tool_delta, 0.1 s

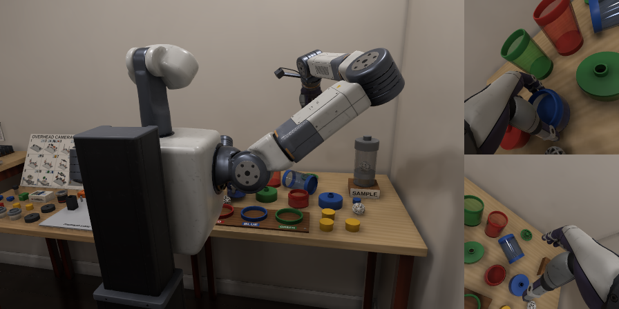R 254 237 1133, 0 100 0, 24 0 97, 96, tips 15 -12 123, 21 106 124, 4 106 125, -13 107 122, -28 104 102. L -6 522 1221, 0 100 0, -26 0 -97, 74, tips 15 5 125, 24 -84 125, 6 -84 125, -9 -40 61, -21 -39 55. Base. Camera 1391, -1 30 95, 100 5 0

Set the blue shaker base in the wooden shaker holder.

R500500499 L511517470500500514485t501475503i499514499m500515497r500500498l500500499
